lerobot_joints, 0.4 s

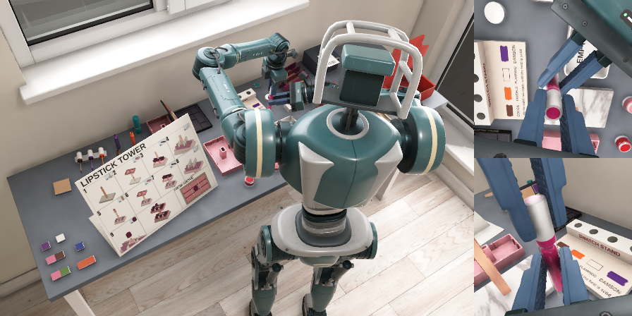R joints 63 17 -96 65 -13 30 -106, 517 106 137, 9 95 -29, 100 -9 0, 16. L joints 94 24 -106 82 -84 77 166, 518 108 191, -1 1 -100, -94 -33 0, 16. Torso joints 480. Base. Camera -686 321 1366, 60 -5 -80, -4 -100 2
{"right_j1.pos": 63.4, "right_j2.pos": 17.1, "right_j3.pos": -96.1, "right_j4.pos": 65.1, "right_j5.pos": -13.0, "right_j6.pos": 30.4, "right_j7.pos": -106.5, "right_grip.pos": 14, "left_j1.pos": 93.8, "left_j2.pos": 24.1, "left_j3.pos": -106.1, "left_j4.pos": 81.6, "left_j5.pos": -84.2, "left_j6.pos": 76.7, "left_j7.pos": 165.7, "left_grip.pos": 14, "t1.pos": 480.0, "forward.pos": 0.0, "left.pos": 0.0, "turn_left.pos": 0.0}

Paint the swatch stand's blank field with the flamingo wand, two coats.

{"right_j1.pos": 64.6, "right_j2.pos": 17.0, "right_j3.pos": -98.2, "right_j4.pos": 65.3, "right_j5.pos": -9.5, "right_j6.pos": 30.1, "right_j7.pos": -108.7, "right_grip.pos": 0, "left_j1.pos": 96.2, "left_j2.pos": 23.8, "left_j3.pos": -107.4, "left_j4.pos": 81.1, "left_j5.pos": -81.9, "left_j6.pos": 76.7, "left_j7.pos": 164.8, "left_grip.pos": 0, "t1.pos": 479.8, "forward.pos": 0.2, "left.pos": 0.1, "turn_left.pos": 0.0}
